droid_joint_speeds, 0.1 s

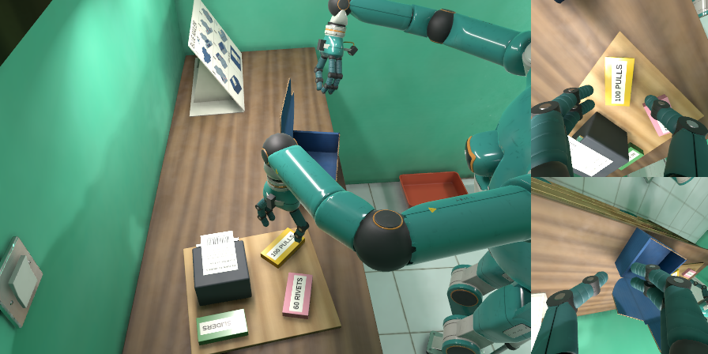R joints 82 59 -42 66 100 -91 -109, 603 -245 169, 5 46 -89, -70 65 30, 32, tips 0 -25 145, 12 24 146, -12 23 147. L joints 93 64 -75 86 93 -84 23, 551 254 95, 1 -1 -100, -94 33 -1, 71, tips 0 45 145, 12 -44 146, -12 -43 147. Torso joints 452. Base. Camera 284 903 907, 31 -67 -68, -93 -37 -6

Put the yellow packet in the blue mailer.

[0.00, 0.01, 0.00, 0.01, 0.00, 0.00, 0.01, 0.75, 0.000, 0.000, 0.000, 0.000, 0.000, 0.000, 0.000, 0.000, 0.000, -0.24, -0.11, -0.05, -0.06, -0.18, 0.24, 0.00, 0.43, 0.000, 0.000, 0.000, 0.000, 0.000, 0.000, 0.000, 0.000, 0.000, 0.000, 0.000, 0.000, 0.00]
